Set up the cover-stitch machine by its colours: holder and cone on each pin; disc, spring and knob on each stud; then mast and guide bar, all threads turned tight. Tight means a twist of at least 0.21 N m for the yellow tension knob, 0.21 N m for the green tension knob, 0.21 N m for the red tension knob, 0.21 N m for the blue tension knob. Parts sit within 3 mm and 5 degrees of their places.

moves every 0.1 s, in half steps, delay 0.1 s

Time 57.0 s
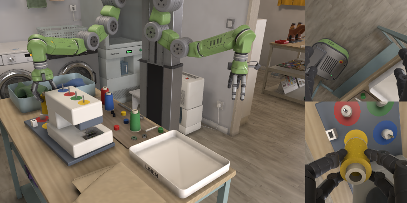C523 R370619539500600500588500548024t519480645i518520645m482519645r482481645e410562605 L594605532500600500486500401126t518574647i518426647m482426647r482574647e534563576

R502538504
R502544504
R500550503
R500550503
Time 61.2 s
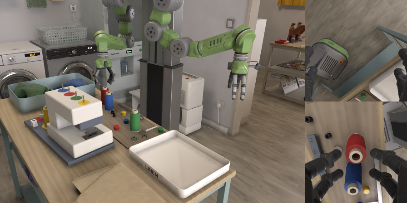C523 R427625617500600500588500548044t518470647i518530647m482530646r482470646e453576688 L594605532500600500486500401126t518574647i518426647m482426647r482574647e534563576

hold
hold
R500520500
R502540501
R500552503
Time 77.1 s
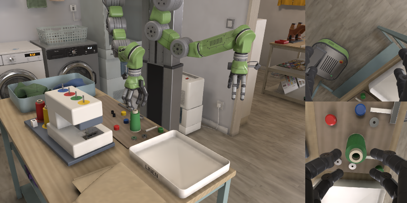C523 R477626536500600500572500570043t519470647i518530646m482530647r482470647e455573610 L594605532500600500486500401126t518574647i518426647m482426647r482574647e534564576

R499538502
R499548502
R499552502
R498544503
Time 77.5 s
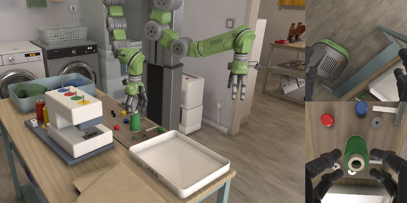C523 R477634536500600500572500570043t519470647i518530646m482530647r482470647e455574610 L594605532500600500486500401126t518574647i518426647m482426647r482574647e534564576

R499528504
R500512503
hold
hold
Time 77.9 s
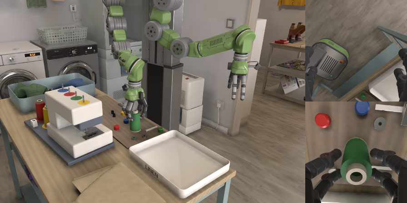C523 R477640536500600500572500570043t519470647i518530646m482530647r482470647e455575610 L594605532500600500486500401126t518574647i518426647m482426647r482574647e534564576

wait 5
Rt500506500i500495501m500494500r500506500
Rt500511500i500490501m500489500r500511500
Rt500503499i500496499m500496499r500504499
Rt500508498i500489497m500489497r500511497
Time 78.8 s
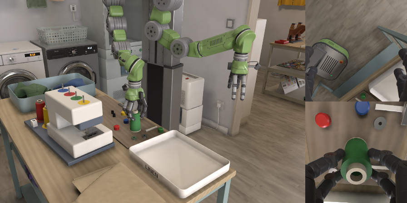C523 R477640536500600500572500570030t519478647i518523647m482523647r482478647e455575610 L594605532500600500486500401126t518574647i518426647m482426647r482574647e534564576

Rt500511496i500484494m500484494r500516494
Rt500510497i500487496m500487496r500513496
R498492503
R498482503i500488496m500488496r500512496
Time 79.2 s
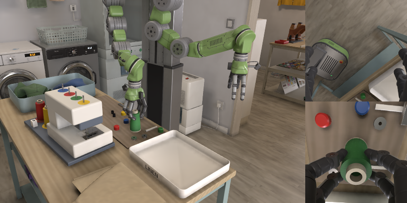C523 R477639536500600500572500570024t519480646i518520645m482520645r482480645e454576610 L594605532500600500486500401126t518574647i518426647m482426647r482574647e534564576

R487474510
R467470523t499508497r500513496
R443464537t499509497i500486496m500487496r500514496
R421454550t499511497i500484495m500485495r500516495
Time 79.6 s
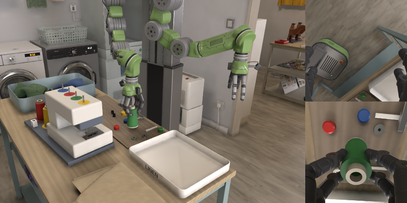C523 R472634539500600500572500570024t519480646i518520645m482520645r482481645e453577613 L594605532500600500486500401126t518574647i518426647m482426647r482574647e534564576

R406450559t499511496i500483494m500483494r500517494
R400450564
R398450565
R398450563
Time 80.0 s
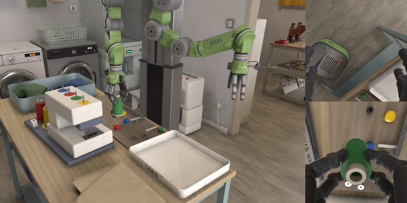C523 R449622553501600499572500570023t519481646i518520646m482519645r482481646e443580628 L594605532500600500486500401126t518574647i518426647m482426647r482574647e534564576

R395452560
R393456559502502501500
R389460555
R384466552503502502500
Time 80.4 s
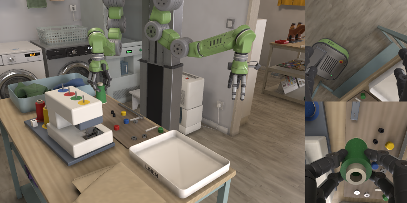C523 R425612565501600499573500569023t519481646i518520646m482519645r482481646e438575637 L594605532500600500486500401126t518574647i518426647m482426647r482574647e534564576

R380474543503502502500
R376482535502502501500
R372496525502504501500
R370510510
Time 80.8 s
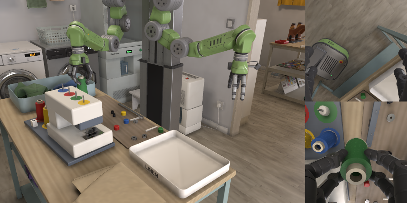C523 R402608572501600499574500568023t519481646i518520646m482519645r482481646e434572638 L594605532500600500486500401126t518574647i518426647m482426647r482574647e534564576

R376522503
R386532500
R412538500
R449536501
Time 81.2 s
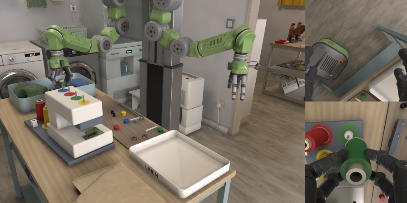C523 R375615572501600501574499567023t519481646i518520646m482519645r482481646e421572630 L593605532500600500486500401126t518574647i518426647m482426647r482574647e534564576

R478526503
R493510502
hold
hold
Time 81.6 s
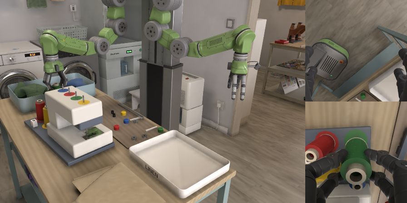C523 R372619572500600500574499567023t519481646i518520646m482519645r482481646e420573630 L594605532500600500486500401126t518574647i518426647m482426647r482574647e534564576

hold
hold
R500514503
R500528503
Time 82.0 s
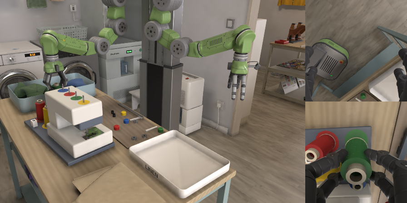C523 R372620572500600500574500567023t519481646i518520646m482519645r482481646e420574630 L593605532500600500486500401126t518574647i518426647m482426647r482574647e534564576

R500538503
R500542503
R500550503
R500552503
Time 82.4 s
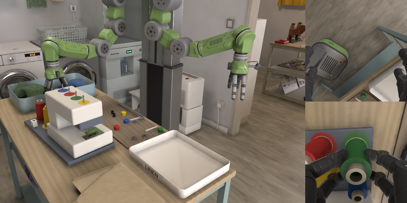C523 R372630572500600501574499567023t519481646i518520646m482519645r482481646e421577630 L594605532500600500486500401126t518574647i518426647m482426647r482574647e534564576

R500540503
R500524503
R502512504
hold
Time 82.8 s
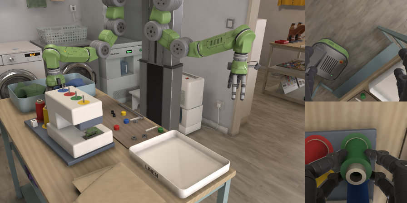C523 R372636572500600500574500567023t519481646i518520646m482519645r482481646e421579631 L594605532500600500486500401126t518574647i518426647m482426647r482574647e534564576

hold
Rt500506498i500491497m500492498r500509497
R499498502t500500501i500499500m500499500r500501500
R499496502t500499500i500501500m500501500r500499500
R499494502t500499500i500501500m500501500r500499500
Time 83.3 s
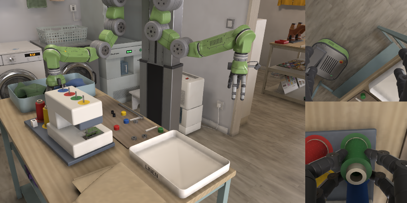C523 R372636572500600500574500567025t519480647i518521646m482520646r482480646e421579631 L594605532500600500486500401126t518574647i518426647m482426647r482574647e534564576

R500480503t500498500i500502500m500502500r500498500
R500460503t500497500i500502500m500502500r500498500
R502438507500494500500t499493500i500506500m500507500r500493500
R503424510500488500500m500506500
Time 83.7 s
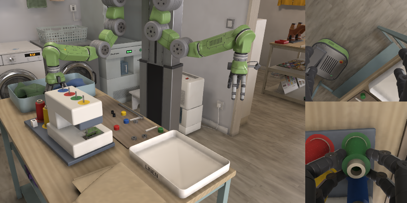C523 R372630572500600500574500567031t519476647i518523646m482523646r482477646e421577631 L594605532500600500486500401126t518574647i518426647m482426647r482574647e534564576

R508428516500484500500
R514442524500482500500
R526470525501486498500
R537496521501490498500
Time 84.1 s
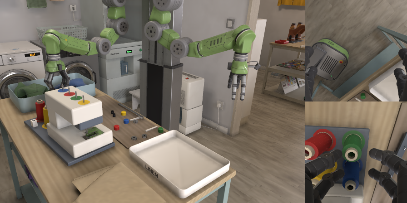C523 R375616575499600499565501576041t518471646i518528646m482528646r482472646e423573634 L594605532500600500486500401126t518574647i518426647m482426647r482574647e534564576

R536514515
R530518511
R519512508
hold
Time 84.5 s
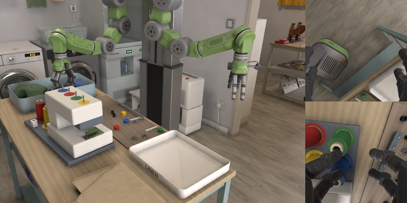C523 R382619578500600500563500578041t518471646i518528646m482528646r482472646e428576638 L594605532500600500486500401126t518574647i518426647m482426647r482574647e534564576

hold
hold
Rt500497501i500503501m500503501r500497501
Rt500487503i500514503m500514503r500486503
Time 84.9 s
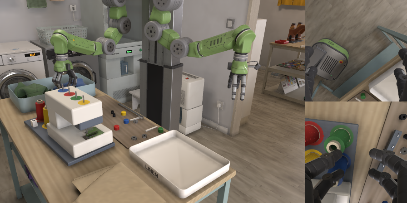C523 R382619578500600500563500578041t518471646i518528646m482528646r482472646e428576638 L594605532500600500486500401126t518574647i518426647m482426647r482574647e534564576

Rt500473504i500529504m500529504r500471504
Rt500463500i500538500m500538500r500462500
Ri500531497m500531497r500469497
Rt500481496
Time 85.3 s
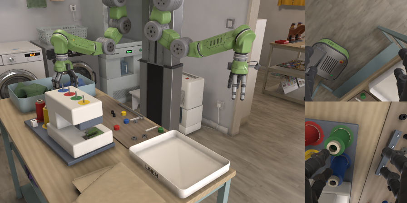C523 R382619578500600500563500578097t518443651i518556650m482556650r482444651e428576638 L594605532500600500486500401126t518574647i518426647m482426647r482574647e534564576

hold
hold
Rt500500499
R502500504t500507500i500495500m500495500r500505500
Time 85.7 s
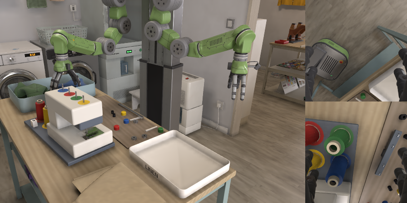C523 R382619578500600500563500578126t518425647i518573647m482573647r482426647e427576637 L594605532500600500486500401126t518574647i518426647m482426647r482574647e534564576

R505500506t500513500i500489500m500489500r500511500
R511502509500498500500t500512500i500489499m500489499r500510499
R514502511t500509499i500490499m500490499r500509499
R519504515500498500500t500506500i500490500m500489500r500510500
